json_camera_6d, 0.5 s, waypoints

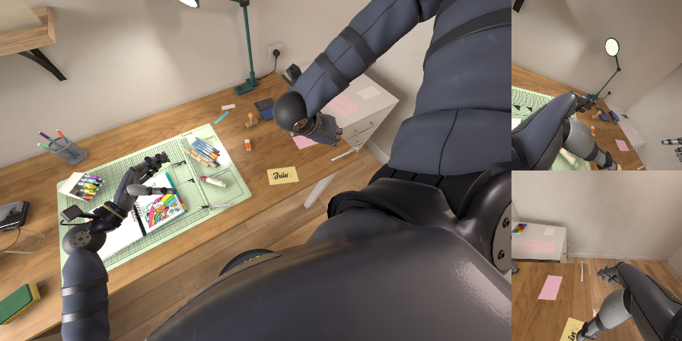R 169 -111 569, -2 12 99, 100 -5 3, 96, tips 15 -12 123, 21 106 124, 4 106 125, -13 107 122, -28 104 102. L -243 7 521, 89 -27 36, 41 82 -40, 96, tips 15 12 123, 21 -106 124, 4 -106 125, -13 -107 122, -28 -104 102. Camera 1486, 0 -49 -87
{"right": {"position": [0.169, -0.111, 0.569], "rotation": [-0.054, -0.992, 0.115, 0.998, -0.051, 0.028], "gripper": 0.096, "thumb": [0.015, -0.012, 0.123], "index": [0.021, 0.106, 0.124], "middle": [0.004, 0.106, 0.125], "ring": [-0.013, 0.107, 0.122], "little": [-0.028, 0.104, 0.102]}, "left": {"position": [-0.243, 0.007, 0.521], "rotation": [0.186, -0.503, -0.844, 0.409, 0.821, -0.399], "gripper": 0.096, "thumb": [0.015, 0.012, 0.123], "index": [0.021, -0.106, 0.124], "middle": [0.004, -0.106, 0.125], "ring": [-0.013, -0.107, 0.122], "little": [-0.028, -0.104, 0.102]}}

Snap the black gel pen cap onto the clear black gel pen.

{"right": {"position": [0.169, -0.111, 0.569], "rotation": [-0.054, -0.992, 0.115, 0.998, -0.051, 0.028], "gripper": 0.096, "thumb": [0.015, -0.012, 0.123], "index": [0.021, 0.106, 0.124], "middle": [0.004, 0.106, 0.125], "ring": [-0.013, 0.107, 0.122], "little": [-0.028, 0.104, 0.102]}, "left": {"position": [-0.243, 0.007, 0.521], "rotation": [0.186, -0.503, -0.844, 0.409, 0.821, -0.399], "gripper": 0.075, "thumb": [0.015, 0.012, 0.123], "index": [0.016, -0.106, 0.124], "middle": [0.006, -0.046, 0.087], "ring": [-0.011, -0.041, 0.089], "little": [-0.022, -0.050, 0.099]}}
